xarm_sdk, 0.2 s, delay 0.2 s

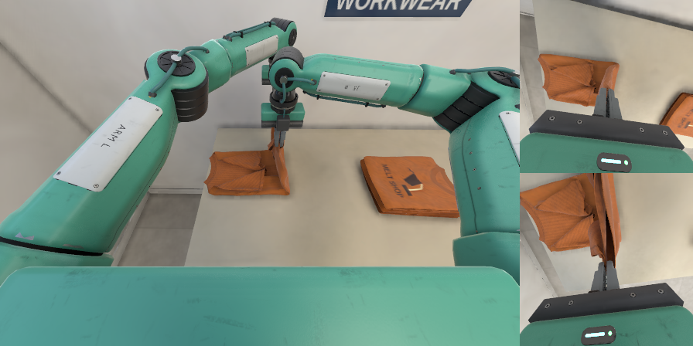R 536 -62 290, -1 -1 -100, 1 -100 1, 3. L 762 -64 294, 0 0 -100, 0 -100 0, 3. Base. Head 0 53. Camera 131 -3 664, 60 0 -80, 0 -100 0
right.set_servo_cartesian([535.9, -61.8, 290.2, 179.7, 0.4, 0.5])
right.set_gripper_position(26)
left.set_servo_cartesian([762.3, -64.5, 294.5, -179.9, 0.1, 0.2])
left.set_gripper_position(23)
base.move(0.0, 0.0, 0.0)
head.move(0.0, 52.7)

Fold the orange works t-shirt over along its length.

right.set_servo_cartesian([532.8, -29.7, 276.0, 179.5, 0.4, 0.5])
right.set_gripper_position(9)
left.set_servo_cartesian([760.6, -26.6, 279.8, -180.4, 0.0, 0.2])
left.set_gripper_position(14)
head.move(0.0, 52.6)
